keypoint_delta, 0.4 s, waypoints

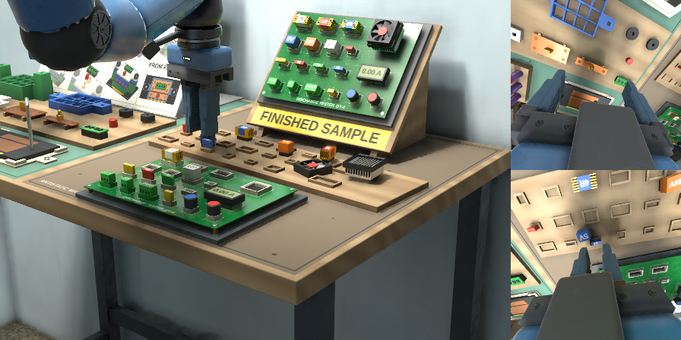R -88 343 1198, 0 100 0, 74 0 -68, 23. L -337 260 1371, 5 100 7, 90 -2 -44, 94. Base. Camera 1217, -1 33 94, 100 2 0

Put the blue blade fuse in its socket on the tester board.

R501523500501500500500500499 L500500500 B500500500
